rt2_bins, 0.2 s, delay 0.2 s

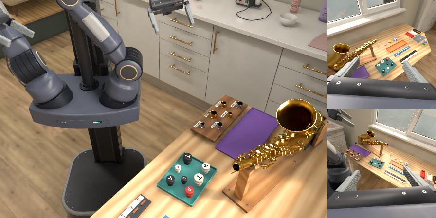R 275 -95 508, 27 87 -41, 95 -17 26, 110. L 162 373 486, 83 25 -50, 22 -97 -12, 110. Camera 1093 316 927, -76 2 -65, 2 100 0

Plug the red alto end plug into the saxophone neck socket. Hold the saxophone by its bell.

0 131 137 121 126 130 126 93 129 133 125 130 130 126 21
